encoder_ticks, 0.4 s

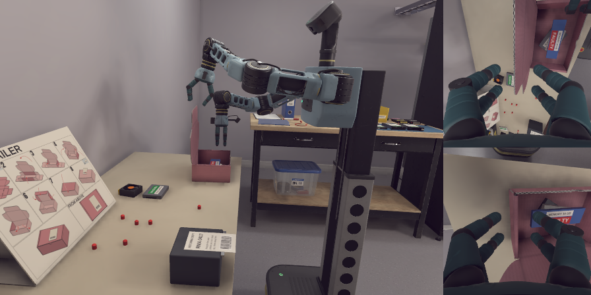R joints 51 36 -53 98 68 -96 -43, 483 -133 113, -2 19 -98, -4 98 19, 44, tips 19 -30 131, 19 30 132, -19 30 131, -19 -29 131. L joints 94 9 -70 69 71 -103 58, 578 23 333, 28 2 -96, -96 -4 -28, 46, tips 19 31 131, 19 -32 131, -19 -32 131, -19 32 131. Torso joints 772. Base. Camera 403 1289 464, 5 -97 -25, -100 -6 3
2627,2458,1440,3158,2822,958,1556,44,19,-30,131,19,30,132,-19,30,131,-19,-29,131,3117,2148,1257,2833,2852,875,2706,46,19,31,131,19,-32,131,-19,-32,131,-19,32,131,772,0,0,2048

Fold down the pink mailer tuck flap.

2624,2455,1444,3150,2824,972,1549,45,19,-30,131,19,30,132,-19,30,131,-19,-30,130,3117,2149,1257,2832,2853,876,2705,46,19,31,131,19,-32,131,-19,-32,131,-19,32,131,772,0,0,2048
